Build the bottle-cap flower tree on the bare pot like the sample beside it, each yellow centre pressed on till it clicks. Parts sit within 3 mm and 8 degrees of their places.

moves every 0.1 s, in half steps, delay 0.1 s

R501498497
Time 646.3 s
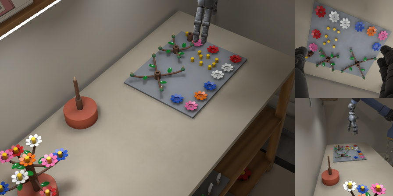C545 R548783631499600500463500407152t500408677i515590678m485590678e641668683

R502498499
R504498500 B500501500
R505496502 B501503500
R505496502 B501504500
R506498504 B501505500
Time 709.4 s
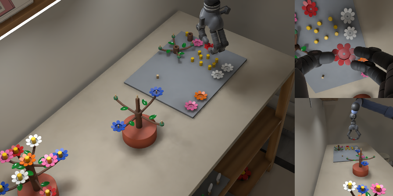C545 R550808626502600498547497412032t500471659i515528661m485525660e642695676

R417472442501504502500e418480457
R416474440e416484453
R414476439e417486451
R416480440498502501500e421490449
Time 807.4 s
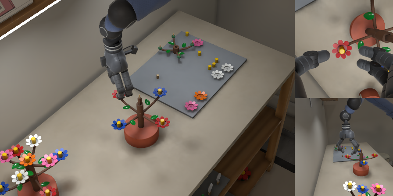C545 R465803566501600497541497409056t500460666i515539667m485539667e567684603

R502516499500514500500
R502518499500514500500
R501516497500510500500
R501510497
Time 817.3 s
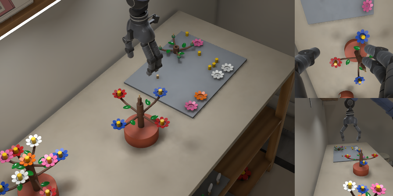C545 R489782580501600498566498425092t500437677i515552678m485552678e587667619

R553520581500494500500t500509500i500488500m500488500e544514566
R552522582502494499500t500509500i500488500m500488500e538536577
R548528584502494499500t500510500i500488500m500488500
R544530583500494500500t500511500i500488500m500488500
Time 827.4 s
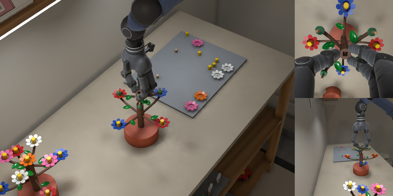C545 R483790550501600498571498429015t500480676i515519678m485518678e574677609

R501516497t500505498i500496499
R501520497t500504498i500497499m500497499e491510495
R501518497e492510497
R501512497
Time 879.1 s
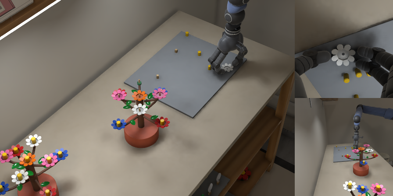C545 R573843635497600498413497450049t500463661i515535662m485535662e662719688

Ri500490499m500491499
Rt500493503i500499500m500499500
Rt500498500i500494499m500494499
Rt500503498i500492498m500492498
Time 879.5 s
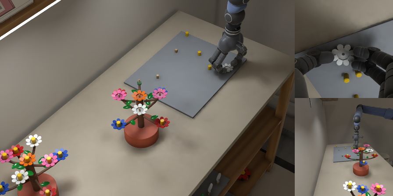C545 R573843635497600498413497450036t500468660i515526661m485527661e662719688

R501492497i500492499m500491499
R501486497m500494499
R501478497
R501474497e512490501
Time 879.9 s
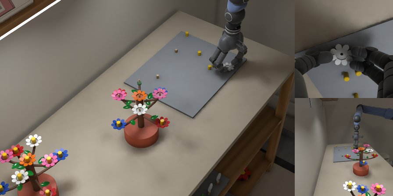C545 R574841635497600498413497450032t500467660i515522661m485523661e662718688

R501472497e508488498
R501474497e509494500
R501484497e507498501
hold
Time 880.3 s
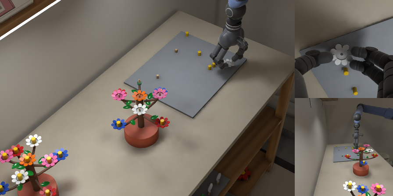C545 R574836635497600498413496450032t500467660i515522661m485523661e664716688

hold
R499482498
R496464495
R488442488
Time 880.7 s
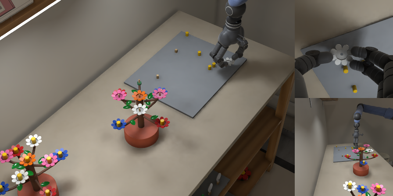C545 R573834635497600498413496450032t500467660i515522661m485523661e664715687

R477428480e486464489
R461422468e465452481
R445420457500502500500e445448473
R436428453
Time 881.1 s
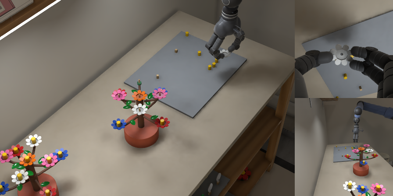C545 R566818629497600498413496451032t500467660i515522661m485523661e660707685

R432434450500504500500
R430440449
R428444445500502500500e426456460
R424446443500502500500e423456454
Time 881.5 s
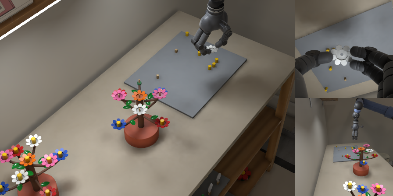C545 R551804619497600499412497453032t500467660i515521661m485523661e645696677

R422450442500504500500e425464453
R422454442e426466451
R422458442500502500500e434446438
R419460441501502502500e433448432
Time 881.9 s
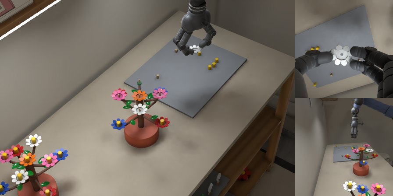C545 R533794607498600499411497455032t500467660i515521661m485523661e627686666

R419462441501504502500e432468439
R419466441e430484445
R416470440498502501500e428490441
R415476436498502501500e428494437
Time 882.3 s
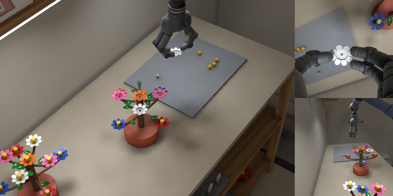C545 R514787594498600499410497457032t500467660i515521661m485523661e611676650

R417478437501504502500e429496434
R417482437e429502434
R417488437e428506432
R422500442e434512436
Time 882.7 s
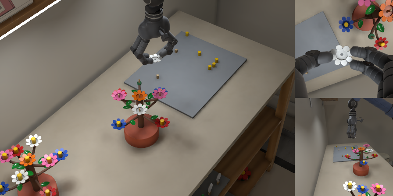C545 R495783581498600499409498459032t500467660i515521661m485523661e594674635

R432506450499502503500e443518445
R454512464
R473512480
R489506490
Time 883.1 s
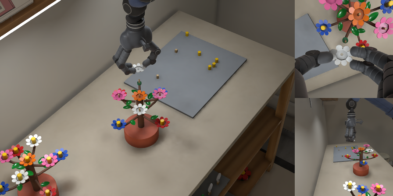C545 R482785572498600498409497459032t500467660i515521661m485523661e582677622

hold
R503498496
hold
R502500495
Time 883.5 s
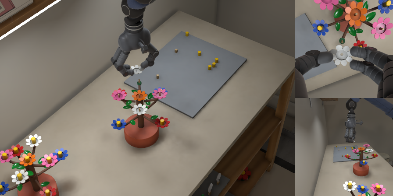C545 R481786571497600498409497459032t500467660i515521661m485523661e580678621

R508502483500496500500
R512504474500492500500
R512512474501492502500
R509520482501494502500
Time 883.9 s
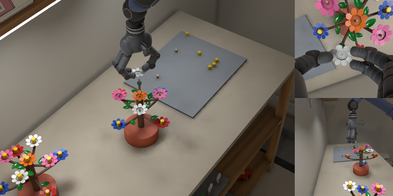C545 R482787568497600498410496456032t500467660i515521661m485523661e580678621

R505520491500496500500
R501514497
R501510497
R501510497
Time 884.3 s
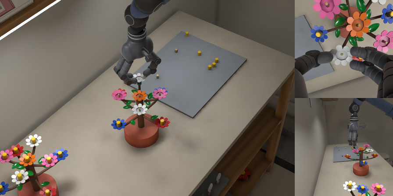C545 R483791566497600498411496454032t500467660i515521661m485523661e579680621

R501510497e491506495
R501510497t500506498
R503504496t500503500i500502501m500500501
R504500498t500497503i500511504m500509503
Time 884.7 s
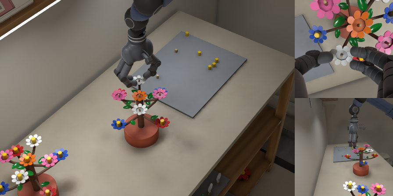C545 R483794566497600498411496454032t500467660i515521661m485523661e578681621

R506498499t500494504i500516505m500515505
R506498499t500492504i500516505m500516505
Rt500495502m500510503
R502496499m500504501
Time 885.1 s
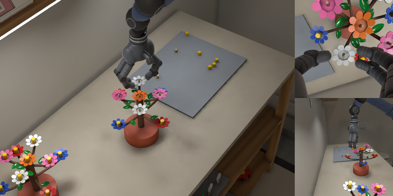C545 R484794567496600498411496454052t500462664i515536666m485537667e579681622

hold
hold
hold
Rt500499501
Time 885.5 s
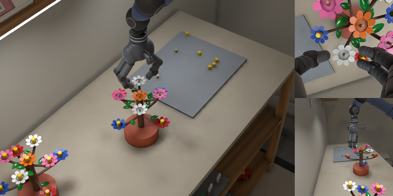C545 R484794567497600498411496454055t500461664i515539667m485539667e579681622

hold
R501488497
R503478496
R503464496
R501456497
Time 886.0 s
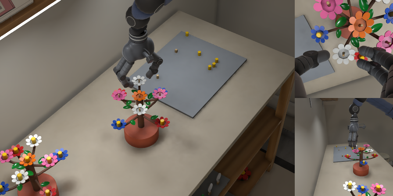C545 R484792567497600498411496454056t500460666i515539667m485539667e579680622

R501462497
R501474497
R501486497
R501494497
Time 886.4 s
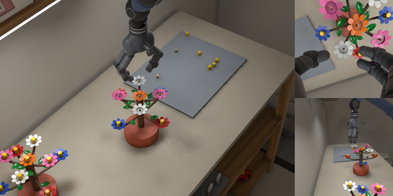C545 R484785567496600498411496454056t500460666i515539667m485539667e581677621

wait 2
Rt500497502i500502502m500502502
Rt500485509i500509506m500509506
Rt500467513i500532513m500532513
Rt500459510i500542510m500542510
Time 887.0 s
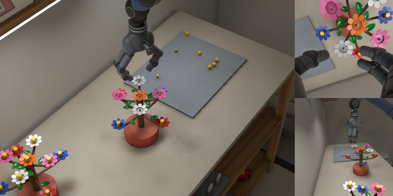C545 R484784567497600498411496454063t500456669i515542669m485542669e581676621

Rt500465503i500539504m500539504
Ri500522499
Rt500491498i500510498m500510498
Rt500496499
